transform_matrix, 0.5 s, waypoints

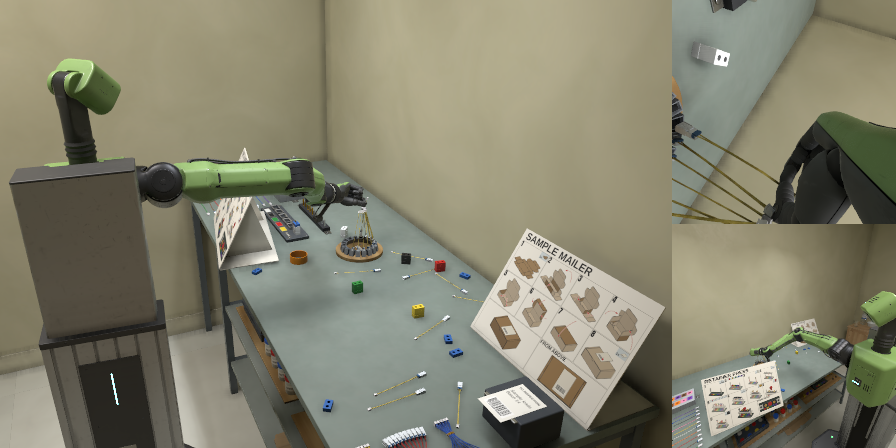R 370 -817 159, -23 -92 -33, 97 -23 -3, 0, tips 17 39 106, 19 51 108, 7 43 71, -10 40 63. Base. Camera -1383 -164 913, 87 -27 -41, -30 -95 -1
matrix: 0.053 0.972 -0.229 0.370 0.325 -0.233 -0.916 -0.817 -0.944 -0.026 -0.329 0.159; gripper: 0.000; thumb: 0.017 0.039 0.106; index: 0.019 0.051 0.108; middle: 0.007 0.043 0.071; ring: -0.010 0.040 0.063
base: 0.000 0.000 0.000

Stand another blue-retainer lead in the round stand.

matrix: 0.078 0.972 -0.222 0.367 0.355 -0.235 -0.905 -0.817 -0.931 -0.009 -0.364 0.149; thumb: 0.018 0.040 0.106; index: 0.019 0.050 0.107
